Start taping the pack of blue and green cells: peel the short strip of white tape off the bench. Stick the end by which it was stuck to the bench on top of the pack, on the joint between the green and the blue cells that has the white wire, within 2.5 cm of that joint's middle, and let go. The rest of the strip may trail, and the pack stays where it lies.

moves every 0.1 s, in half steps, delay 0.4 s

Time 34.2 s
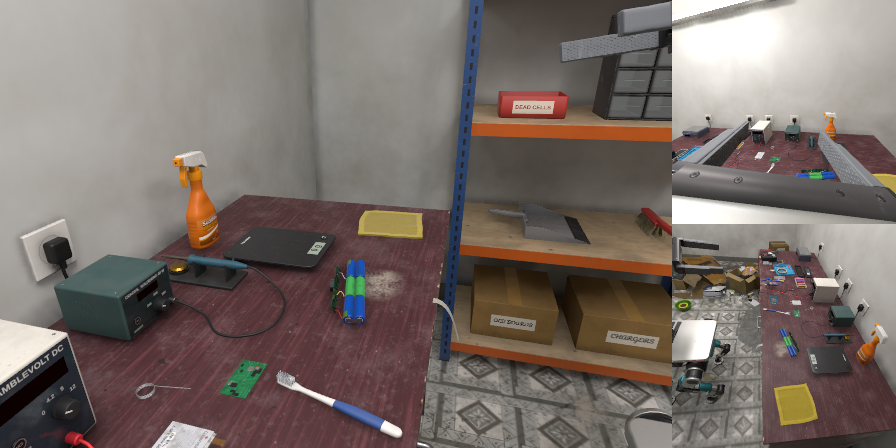C522 R573496388401513504506522597128e672429326

hold
R501512510496500500500
R500534524488498499500
R499562542478496498500
R498588556468492496500
R499604562463492495500
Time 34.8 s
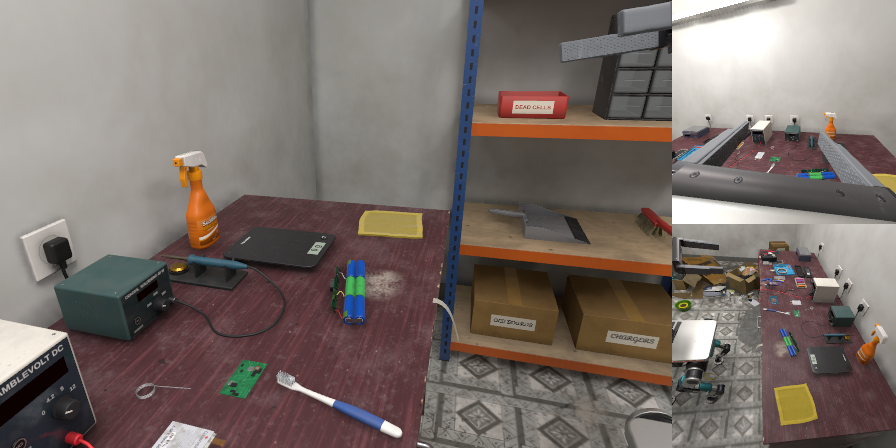C522 R573496388401513504506522597128e672429326

R499614566460492495500
R501618562460492495500
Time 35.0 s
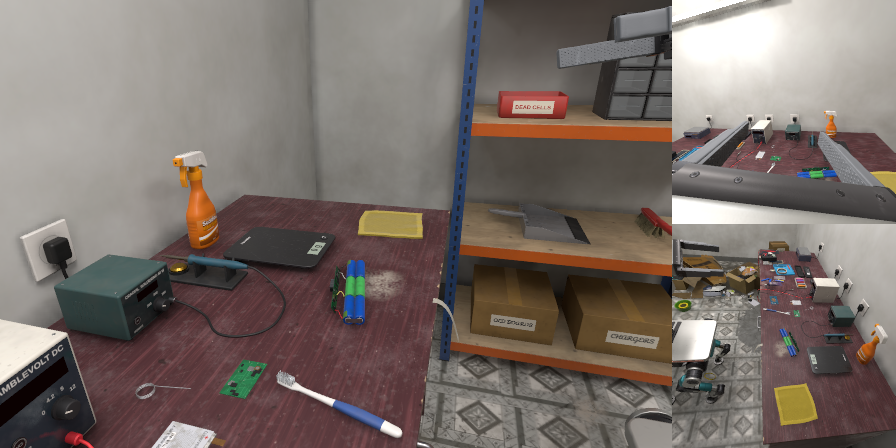C522 R573499390401513503506525597128e670429329

R499620560460492495500
R496622556460492495500
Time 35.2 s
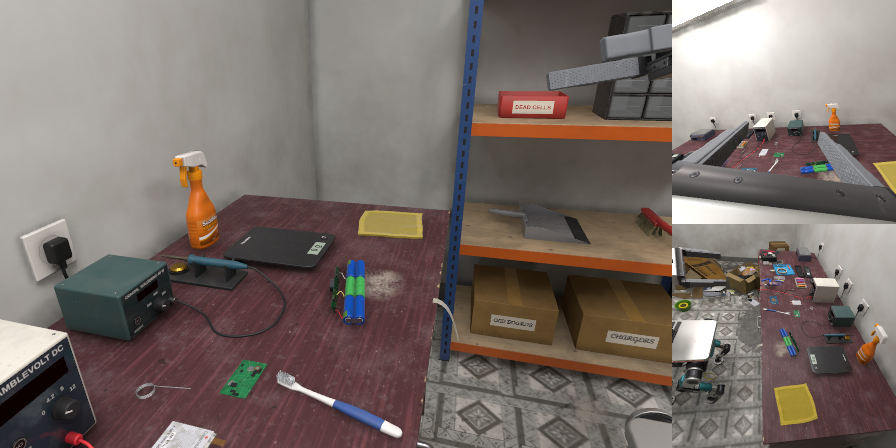C522 R573506395401514499504534594128e665429338

R496622554462492495500
R494622551462492495500
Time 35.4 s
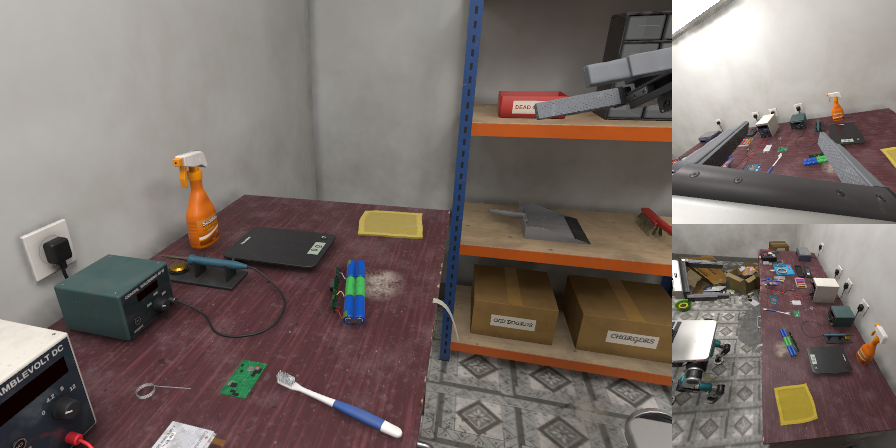C522 R573516400401515495502545589128e658432351

R494622549462492495488
R491624545460492495500
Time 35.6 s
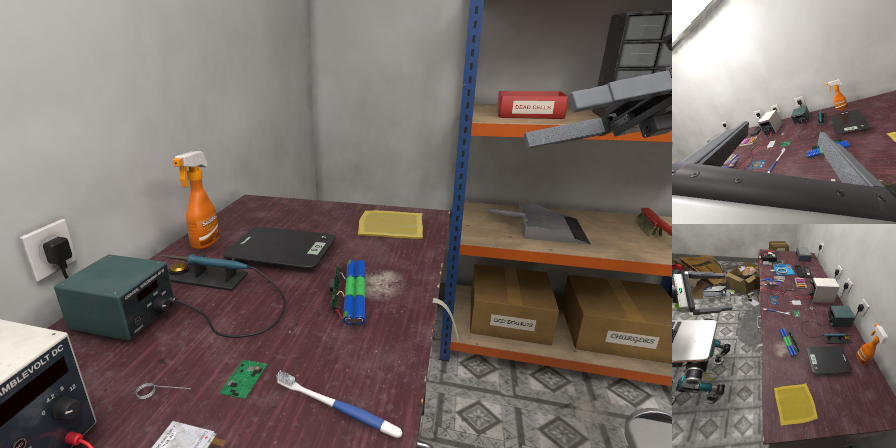C522 R573526405402516490501555584128e652437364

R489624545460492495488
R487626541460492495500
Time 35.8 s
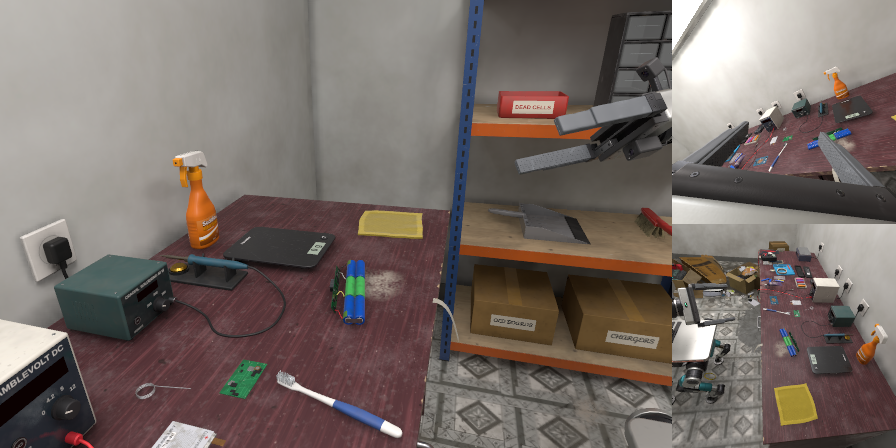C522 R572536410402515486499564577128e647445376

R485626539462492495488
R483626535462492495500
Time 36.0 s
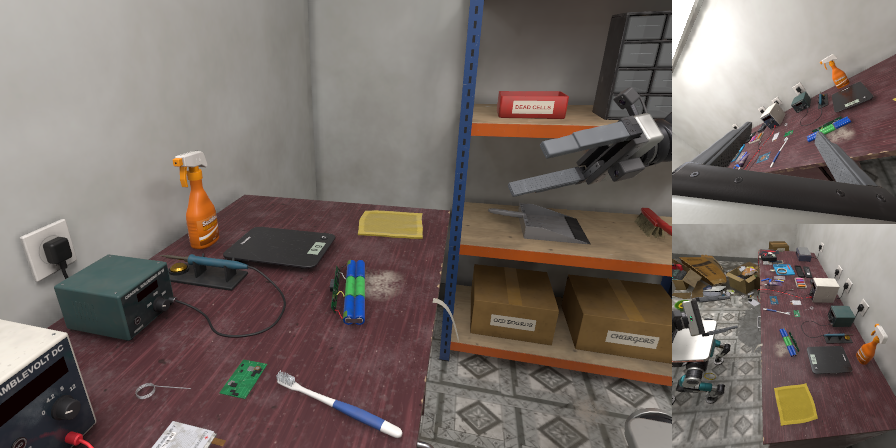C522 R572546414403515482498572569116e644453386

R480626534462494495488
R476624532461494493500
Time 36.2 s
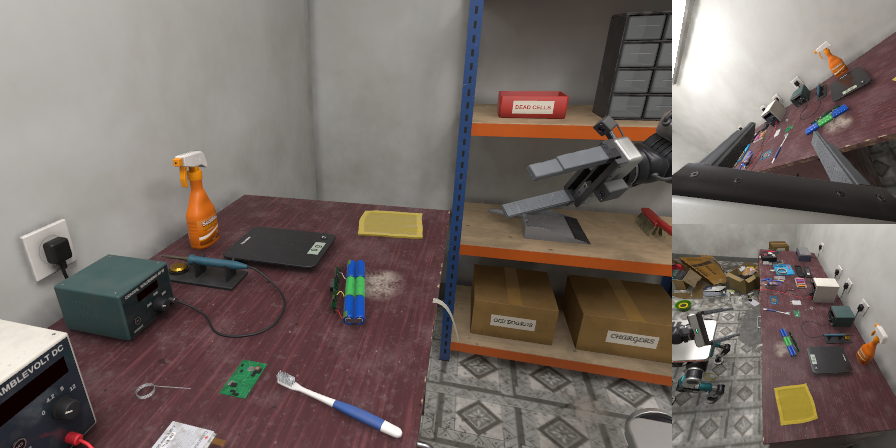C522 R571556417404513477497580560104e642463395

R470624526461494493500
R464624523461492493500
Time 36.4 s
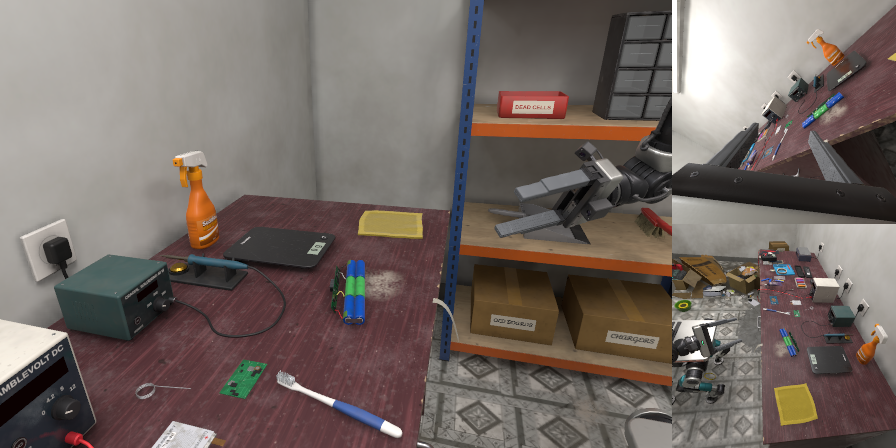C522 R570566420404512473496586550092e640475403

R459624517462492495500
R455616511463494495500
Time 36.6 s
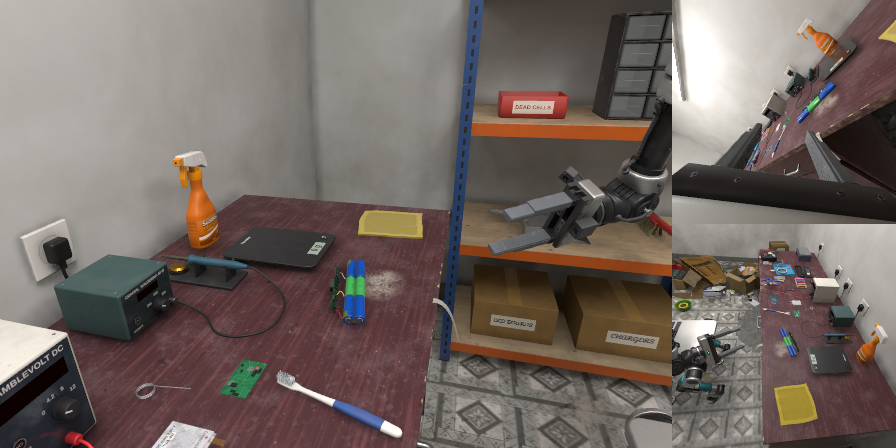C522 R568577423405510470497591540080e639486408

R452602504465496495500e483642491
R452582500472496496500
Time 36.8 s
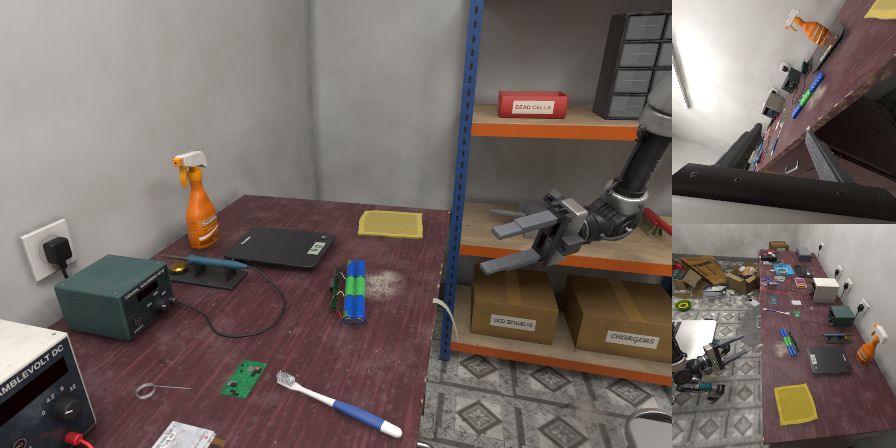C522 R566587425406508466497595530080e638498412

R456562495478498496500
R467540494486498497500
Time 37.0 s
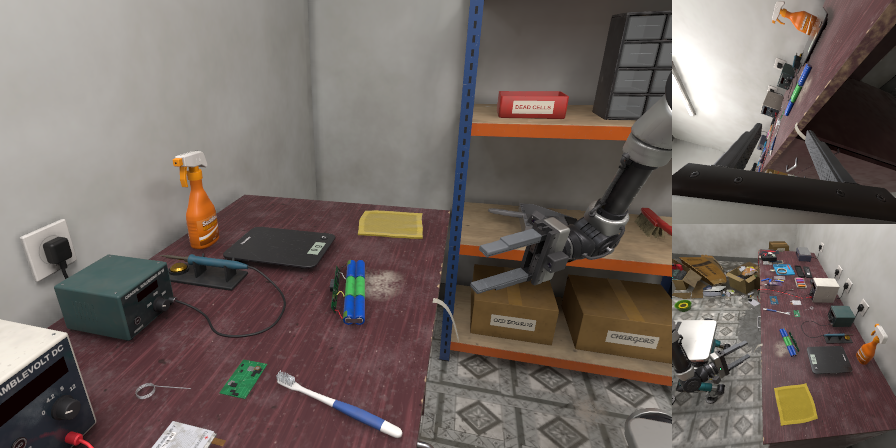C522 R562597427407505463498598519080e637512414

R482520497
hold
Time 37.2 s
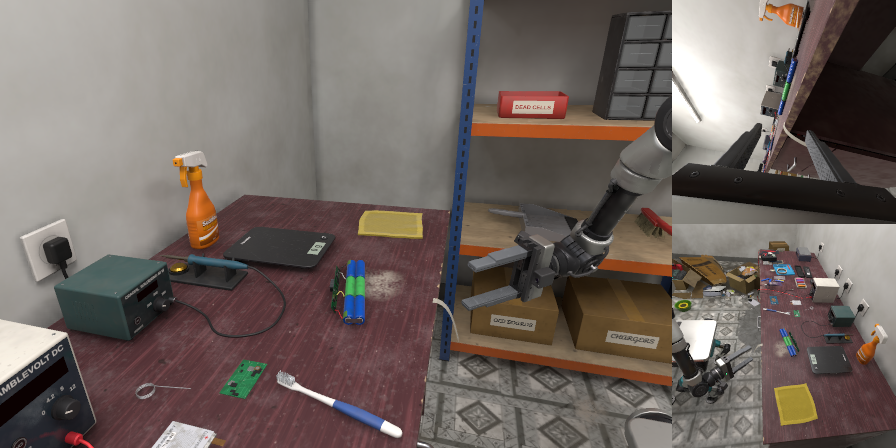C522 R558605427408502461499600509080e636525414

hold
hold
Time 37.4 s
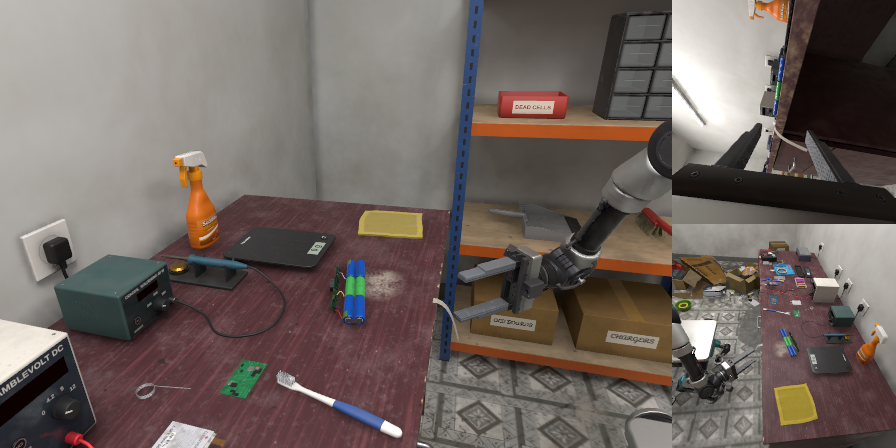C522 R555611427409500460500600502080e635534412

R498500496
R487498481
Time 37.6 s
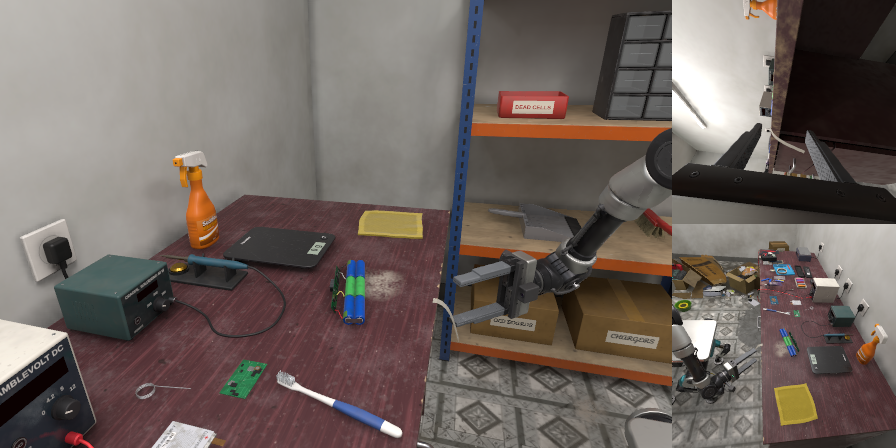C522 R553612427409500459500600500080e634538411

R471496464
R463496457
R463496459500502502500
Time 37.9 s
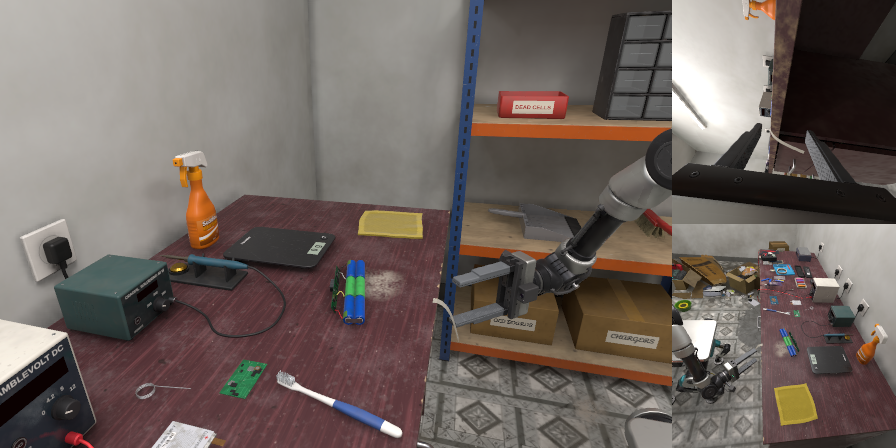C522 R553612427409500459500600500080e634538411

R473496466500506502500
R482492471498510500500
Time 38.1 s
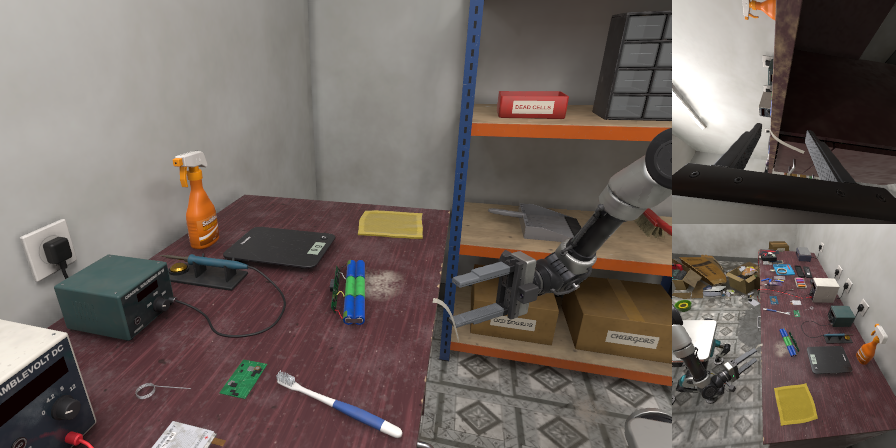C522 R553612426409500460500600500080e634537411

R489484483498518494500
R491478491497526488484
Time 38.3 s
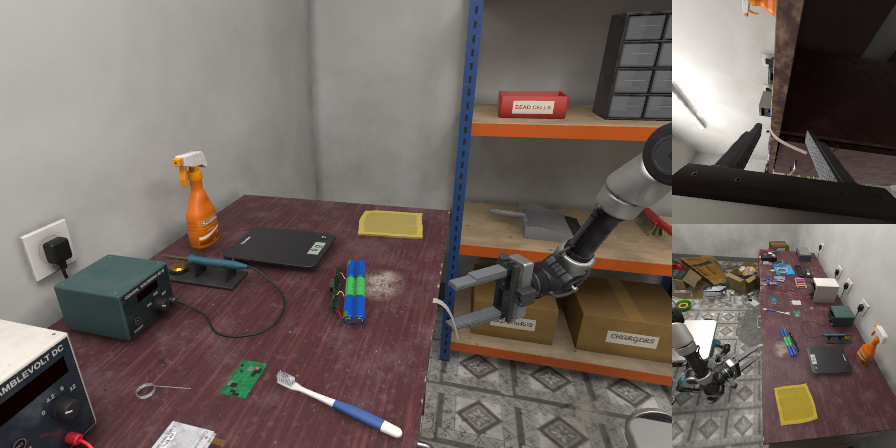C522 R551612423409500460500600500080e632535410

R494476496497534482500e492402505
R496476500496540478476
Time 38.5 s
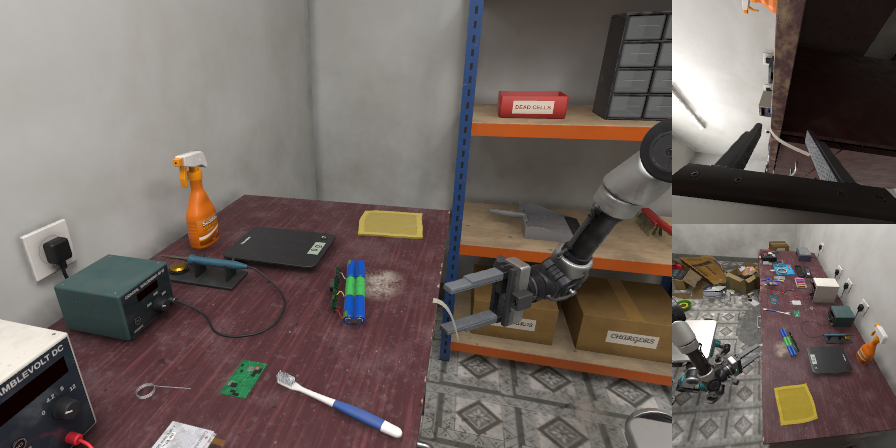C522 R547612419408500461500600500080e630534410

R496480500498540476500
R496484500500542474484
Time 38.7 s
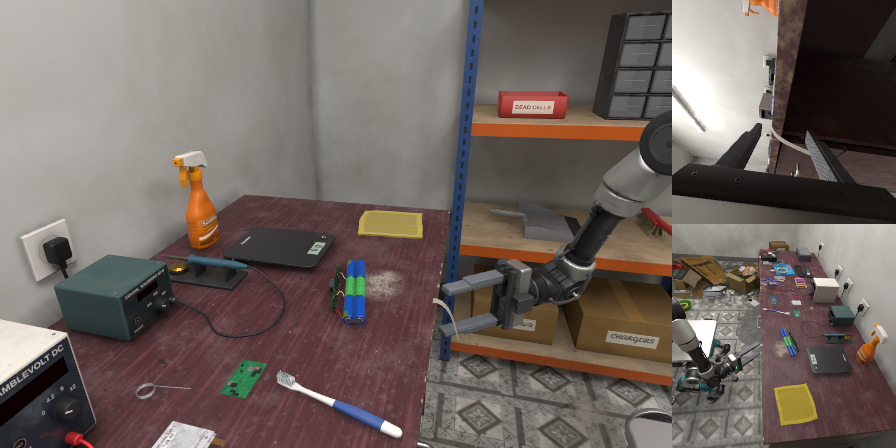C522 R546611417407500464500600500080e630531410

R498488500500540474500
R496490498502542474489
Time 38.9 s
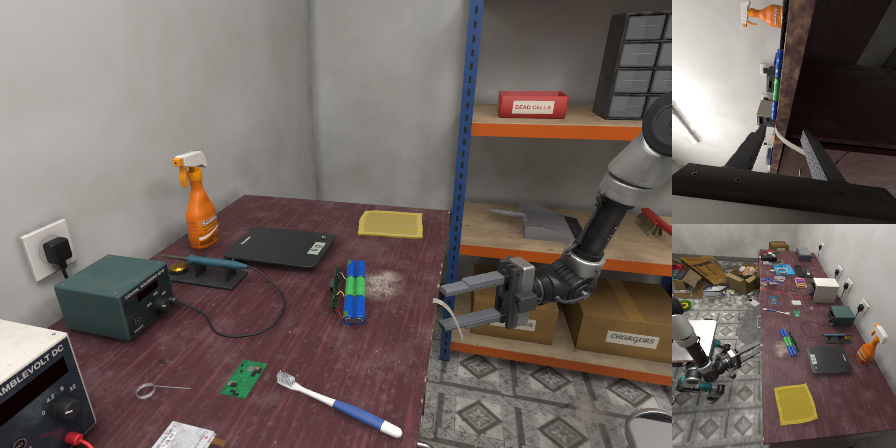C522 R545609417404504473504600498064e629523411

R498494500502540476500e474428470
R496496500504540476494
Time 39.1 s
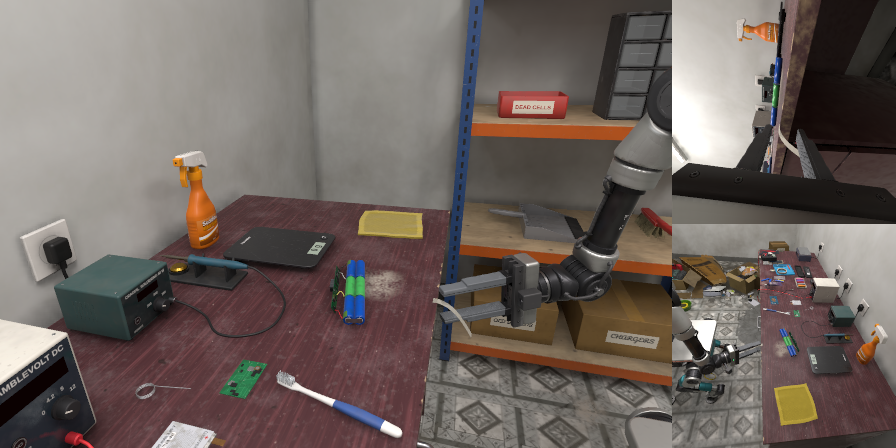C522 R545607417402510485511599497046e629514411

R498500500504534480500
R500500500505528484500
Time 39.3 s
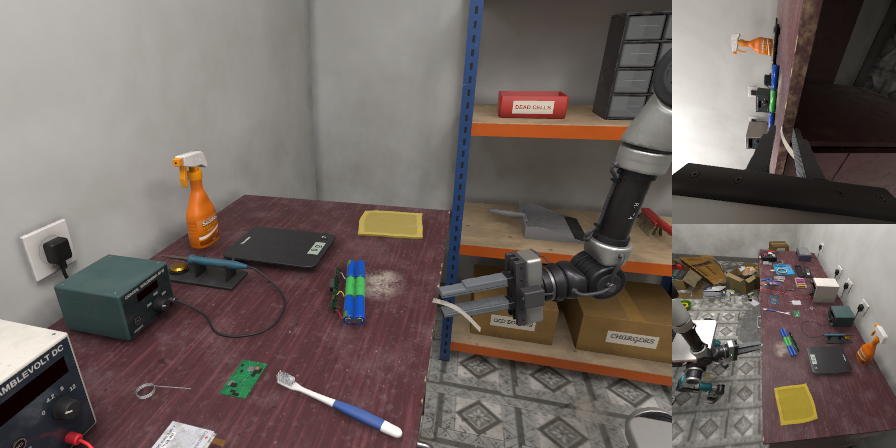C522 R544605417402517497517598495030e628507410

R500500500503518490500
hold
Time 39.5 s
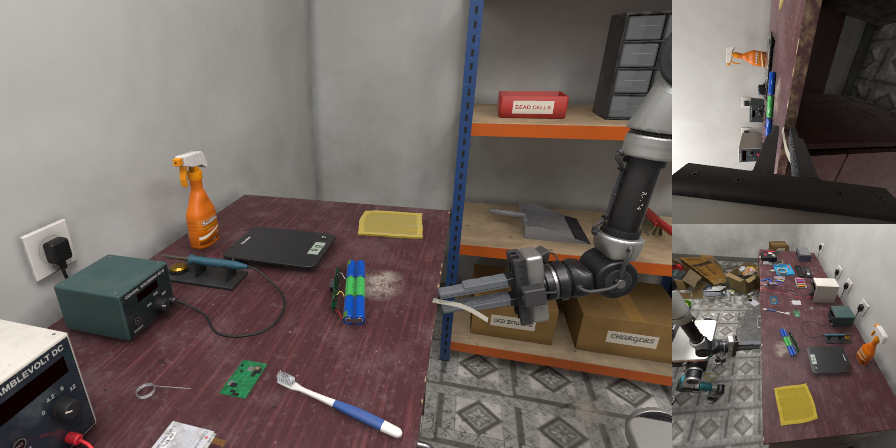C522 R544605417403524508524597493019e627501408

hold
R500500500500500500487
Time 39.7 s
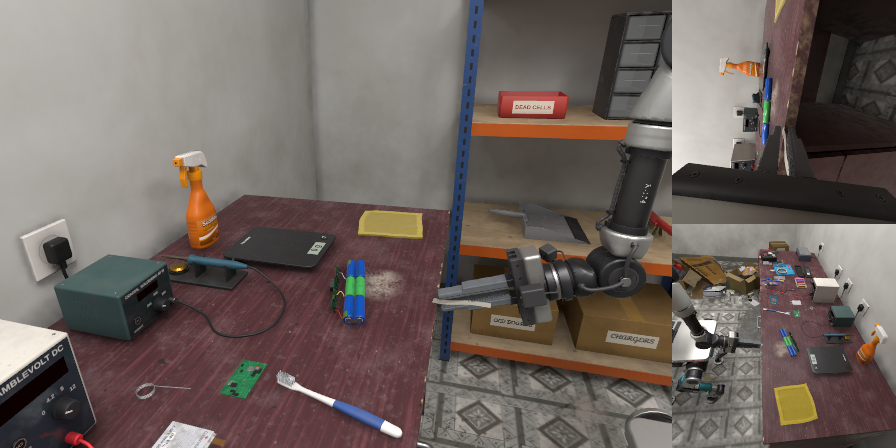C522 R544605417407530519529595491013e624496405

hold
hold
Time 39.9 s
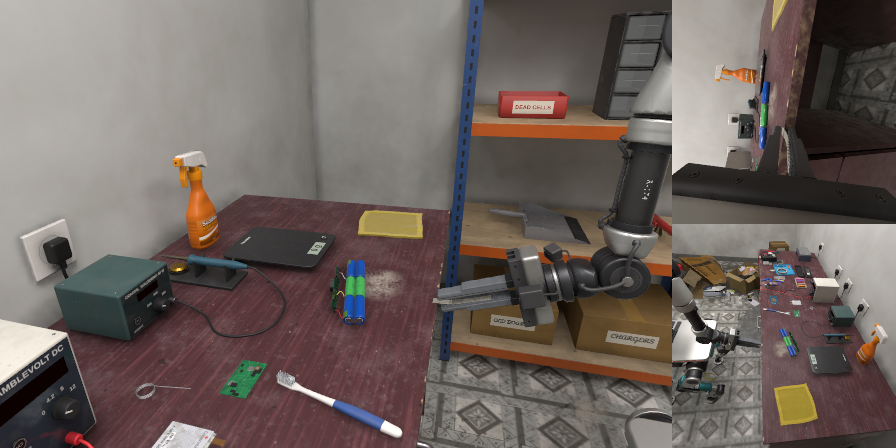C522 R544605417409534525532594490013e622494403

hold
hold
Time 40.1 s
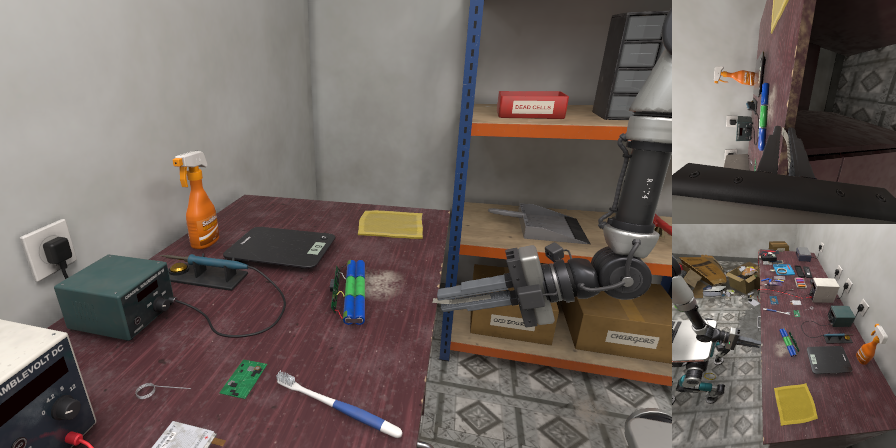C522 R544605417410534526533594490013e622493402

hold
hold
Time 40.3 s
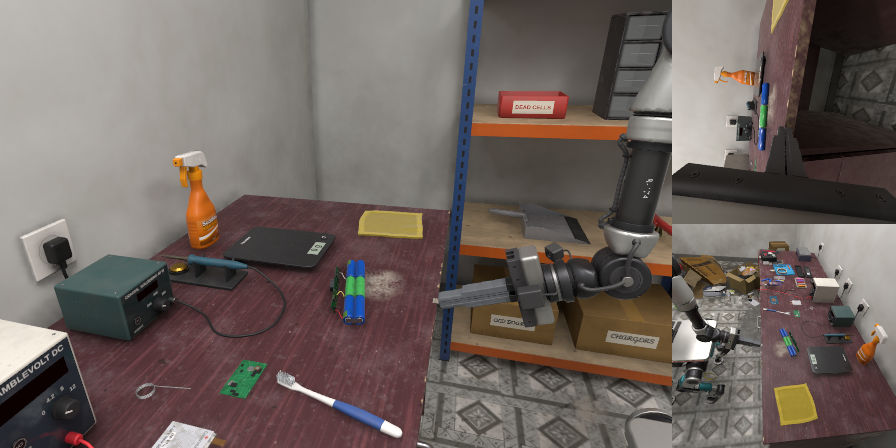C522 R544605417410534526533594490000e622493402

R498498500497500486500
R498496500492500471500
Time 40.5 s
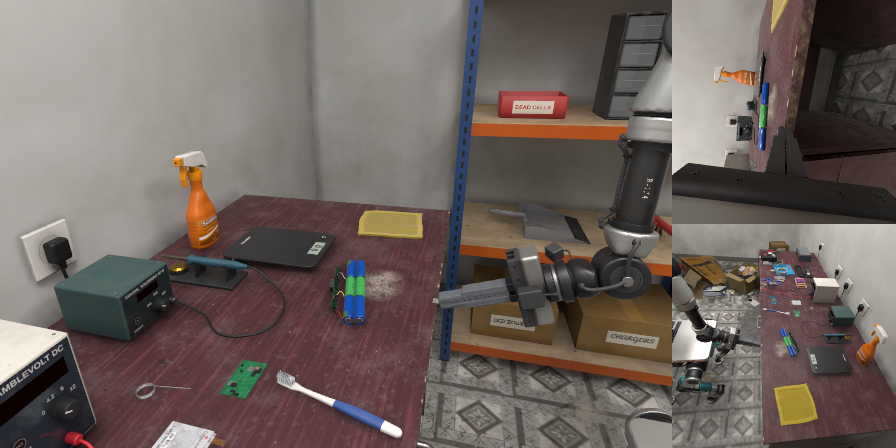C522 R544605417410534526533594490000e622493402

R496490500489500459500
R496486500486500453500
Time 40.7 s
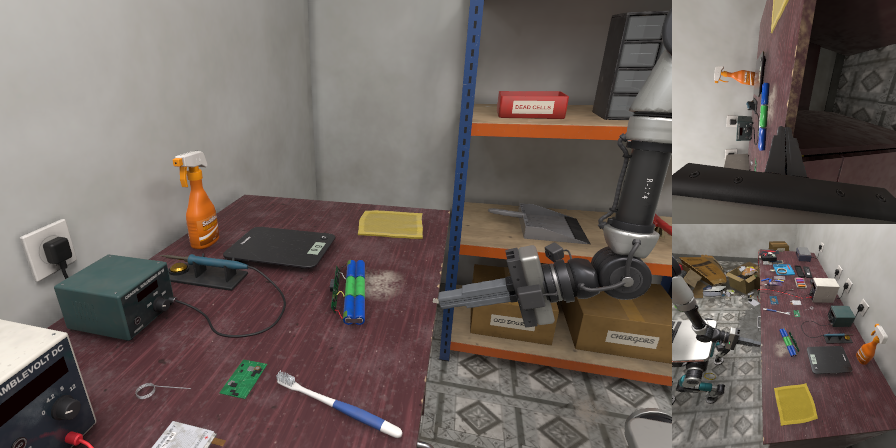C522 R544605417410534526533594490000e622494402

R496478502486500453500
R492470503488500453500
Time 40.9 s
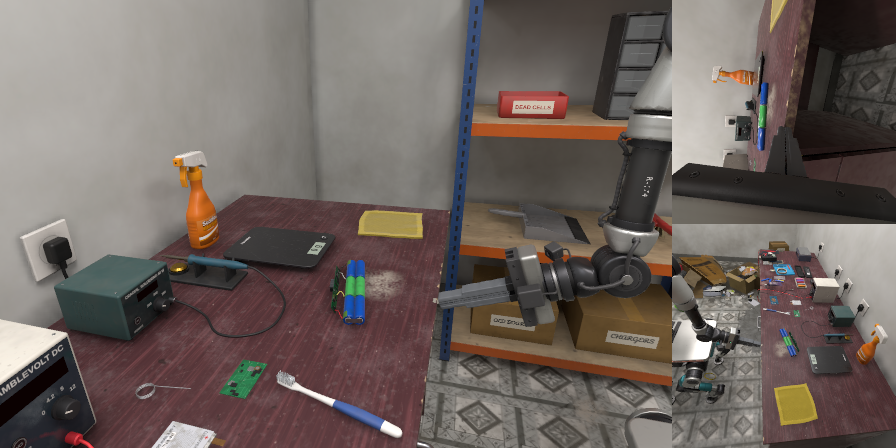C522 R544605417411537526536593490000e622493402

R479458510491496461500
R461452515493492466500
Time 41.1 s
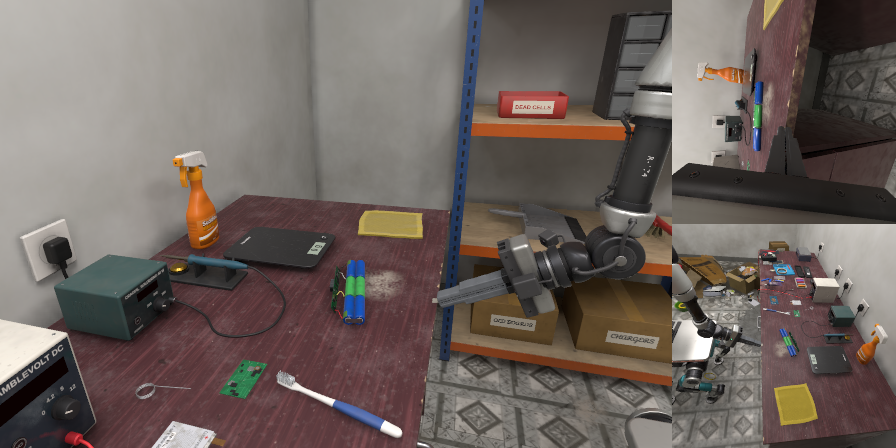C522 R544604417416549524547587486000e621485399

R438452527494486470500
R415458537496482468500
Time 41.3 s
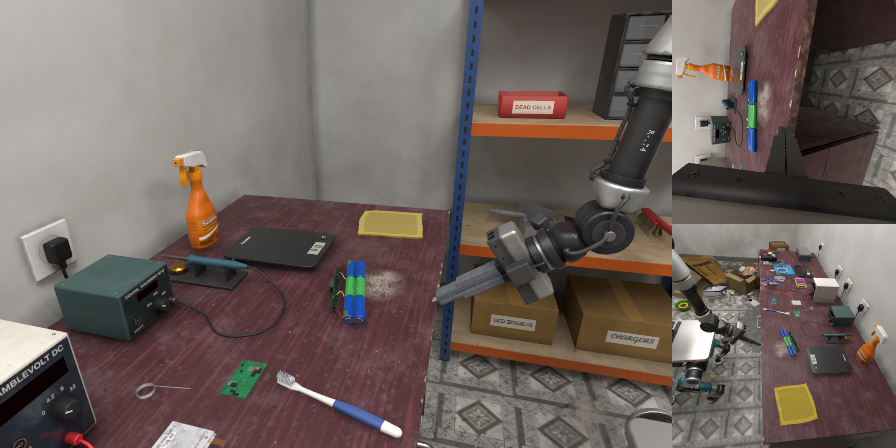C522 R543602417423560522558580483000e621477394

R397468550498482468500e549586591
R392478558498482468500e516620585
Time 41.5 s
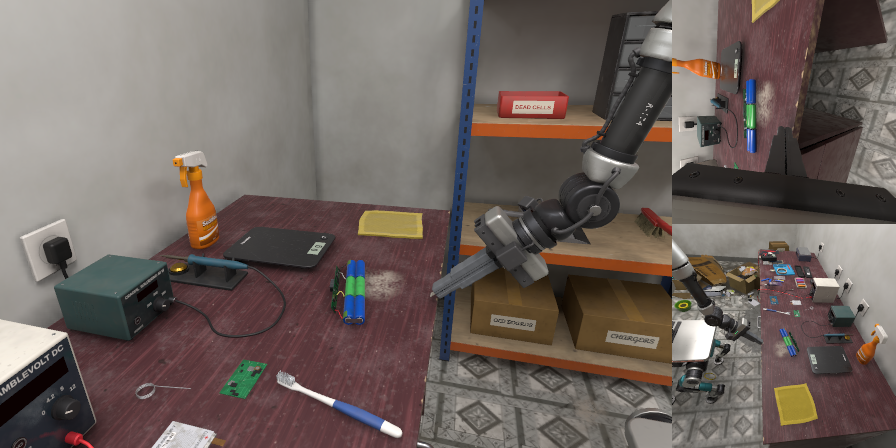C522 R541599418430569519567572482000e622470390

R400492554496484470500e476632558
R411506543494484472500e444626524
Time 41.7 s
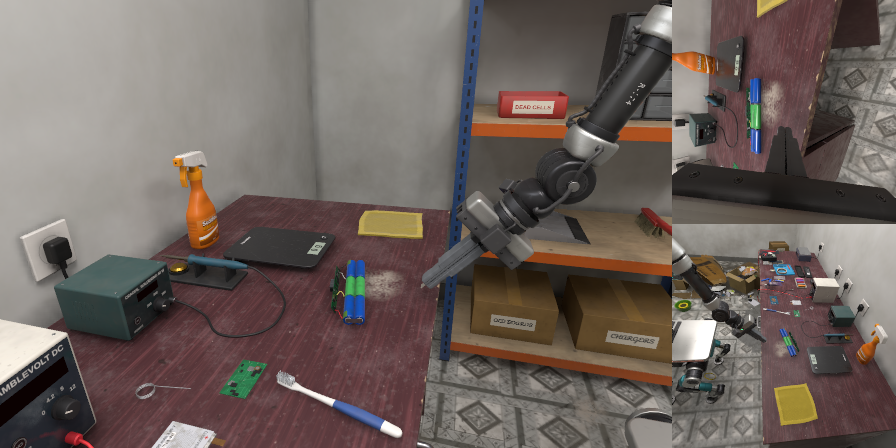C522 R536595419436575515573566483000e625467389

R430516531494486478500
R448520524497490482500
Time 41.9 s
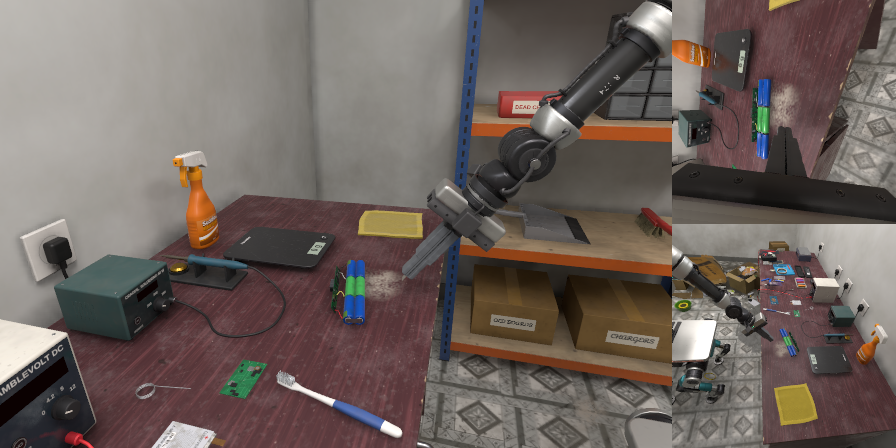C522 R527593424442581512580559487000e629473397

R469516514
hold
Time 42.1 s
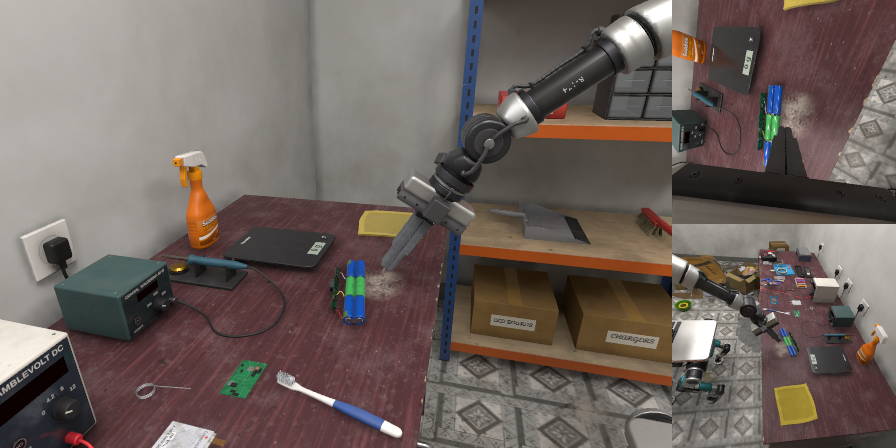C522 R518592428449586508585551491000e629484403

hold
hold
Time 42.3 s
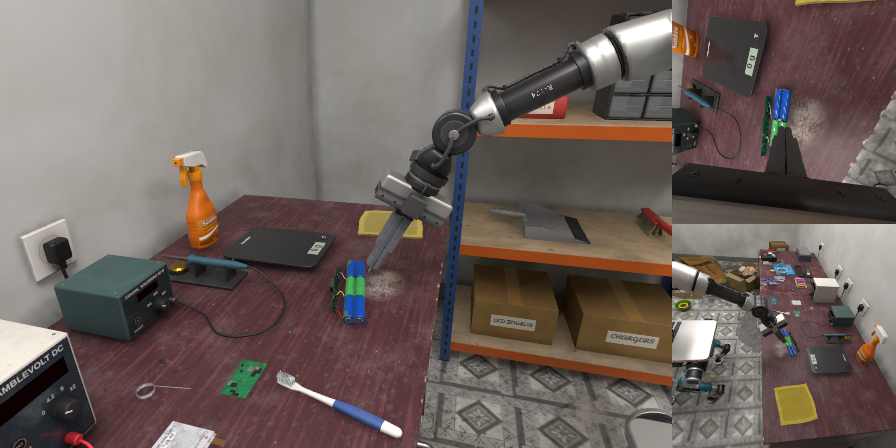C522 R513593431455589504589545493000e623494404

hold
R492508501500498500500
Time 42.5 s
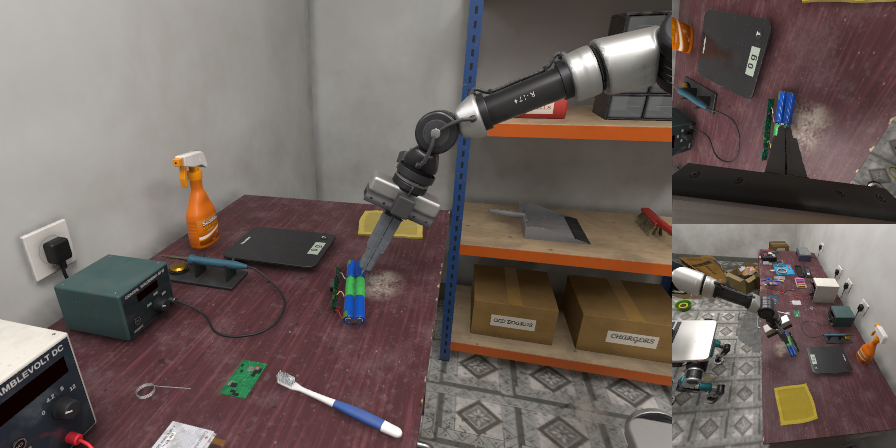C522 R510595432458591503590542494000e619500402

R488516501
R486522501
R490520499
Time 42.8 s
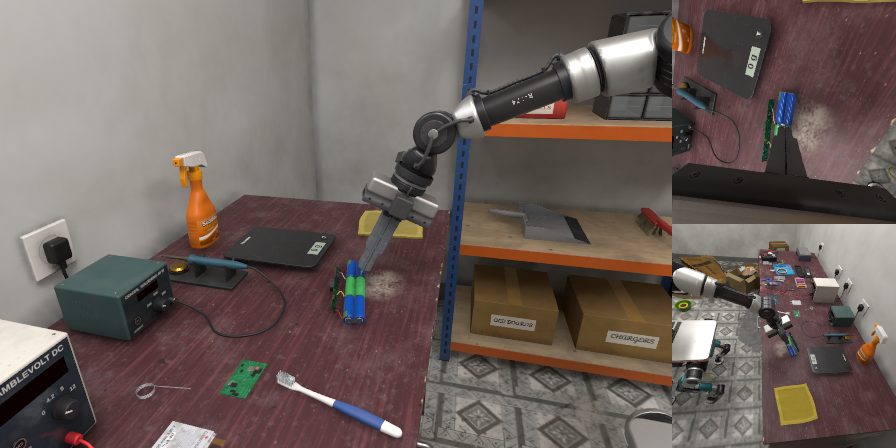C522 R510595432458591503590542494000e618500402

R496512500
R500508500500500500514
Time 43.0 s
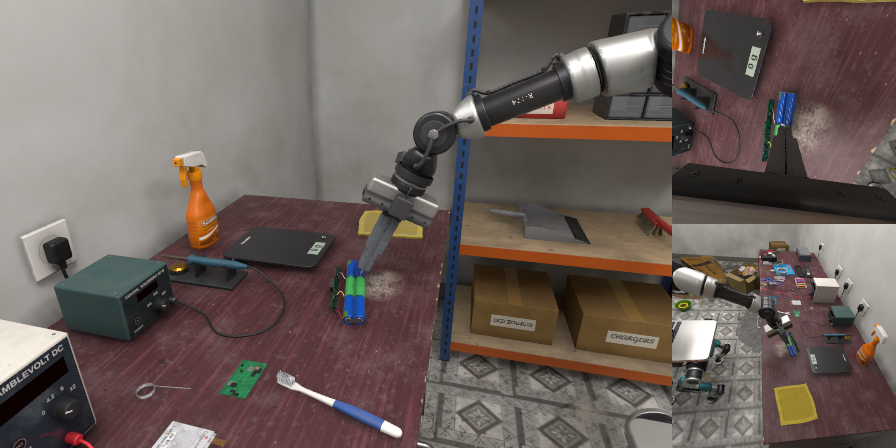C522 R510595432458590503590543495000e618501402

hold
hold
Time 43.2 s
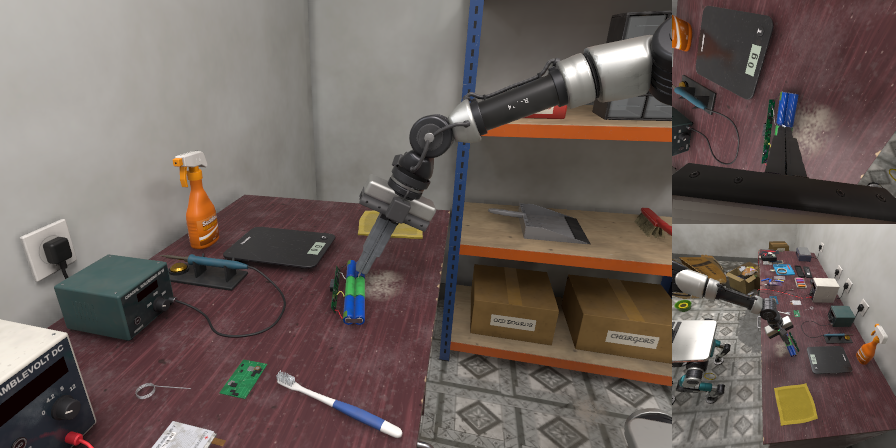C522 R508597432458591502590542495000e616503401

hold
R500500500500500498500
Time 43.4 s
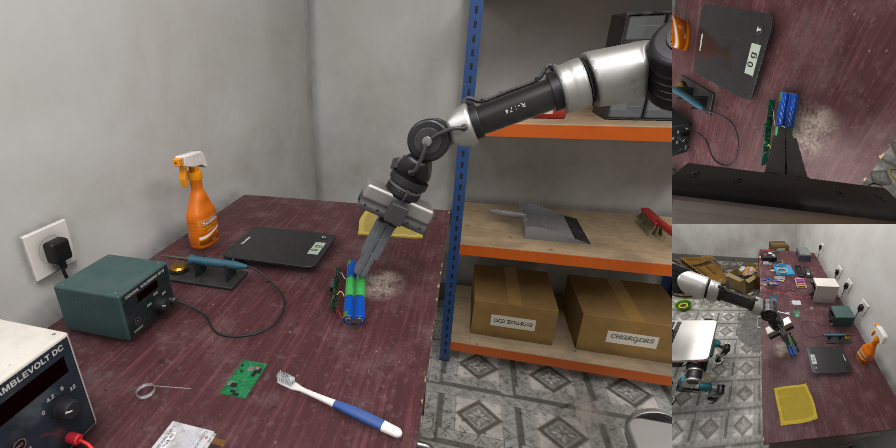C522 R508598432458591502590542495000e615504401

R504502500499500492500
R508506499499500484500
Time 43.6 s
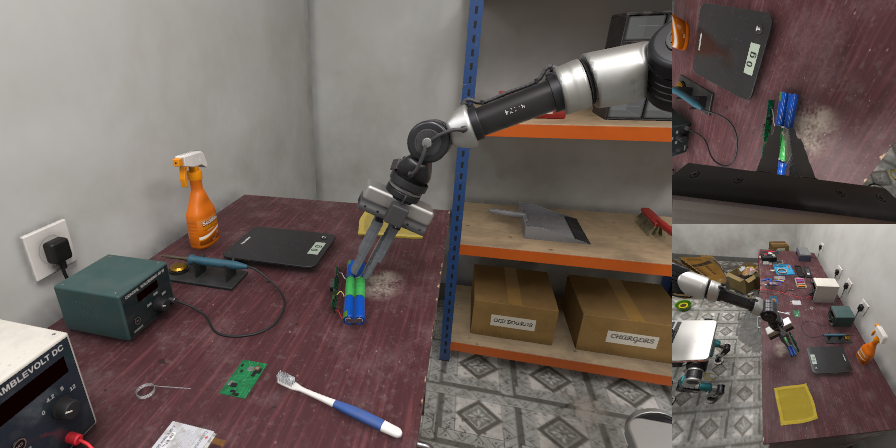C522 R508599432458591502590542495014e616505401

R510510499498498478500
R510510499500500476500
